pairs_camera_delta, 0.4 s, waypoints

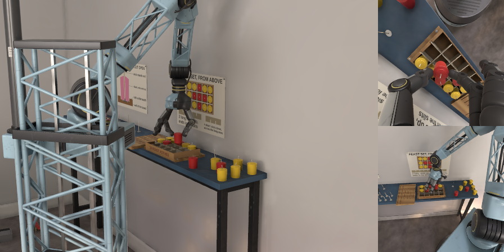R -48 25 2210, -2 98 21, -98 -6 18, 34, tips 0 -30 175, 30 97 175, 0 27 178, -30 98 175. Camera 609, 0 -98 -22

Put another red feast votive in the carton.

position x=-29 y=-2 z=+36 rotation rx=+0.3 ry=-0.1 rz=+0.1 grip=-15 thumb thumb_x=+0 thumb_y=+8 thumb_z=-2 index index_x=+0 index_y=-2 index_z=+1 middle middle_x=+0 middle_y=-11 middle_z=-3 ring ring_x=+0 ring_y=-4 ring_z=+1
